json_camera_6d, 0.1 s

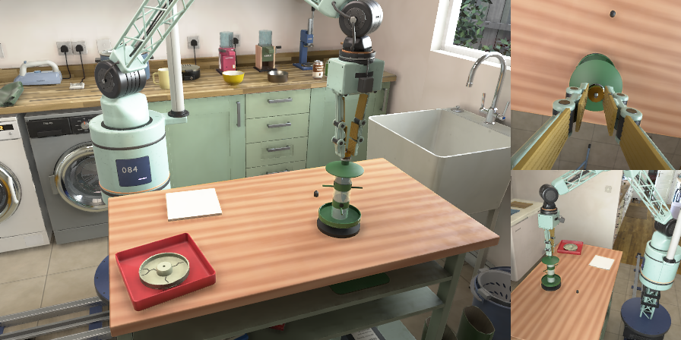R 255 -64 1135, 0 90 44, 93 -15 32, 26. Camera 703, 0 -90 -44
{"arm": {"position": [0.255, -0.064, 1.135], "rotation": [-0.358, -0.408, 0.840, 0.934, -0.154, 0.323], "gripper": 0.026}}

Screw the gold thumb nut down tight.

{"arm": {"position": [0.255, -0.064, 1.135], "rotation": [0.012, -0.436, 0.900, 1.000, 0.008, -0.009], "gripper": 0.000}}
